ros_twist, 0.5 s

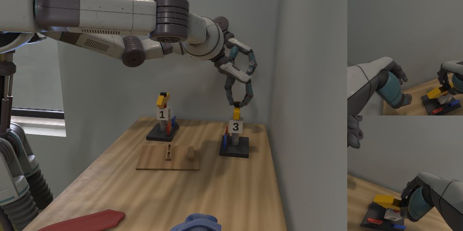R 836 80 211, -1 1 -100, 83 -56 -1, 23, tips 20 35 153, 34 79 154, 9 79 154. L 915 254 309, -14 -34 -93, -92 38 0, 41, tips 21 -28 153, 30 -88 154, 6 -89 155. Base. Camera 337 -1180 549, 17 94 -29, 98 -18 0

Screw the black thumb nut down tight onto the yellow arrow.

right_twist: {linear: {x: -0.001, y: 0.000, z: 0.000}, angular: {x: 0.00, y: -0.01, z: -0.97}}
right_gripper: {position: 0.008}
right_thumb: {thumb_x: 0.000, thumb_y: 0.003, thumb_z: 0.000}
right_index: {index_x: 0.000, index_y: -0.002, index_z: 0.000}
right_middle: {middle_x: 0.000, middle_y: -0.002, middle_z: -0.001}
left_twist: {linear: {x: 0.000, y: 0.000, z: 0.000}, angular: {x: 0.00, y: 0.00, z: 0.00}}
left_gripper: {position: 0.041}
left_thumb: {thumb_x: 0.000, thumb_y: 0.000, thumb_z: 0.000}
left_index: {index_x: 0.000, index_y: 0.000, index_z: 0.000}
left_middle: {middle_x: 0.000, middle_y: 0.000, middle_z: 0.000}
cmd_vel: {linear: {x: 0.000, y: 0.000}, angular: {z: 0.000}}
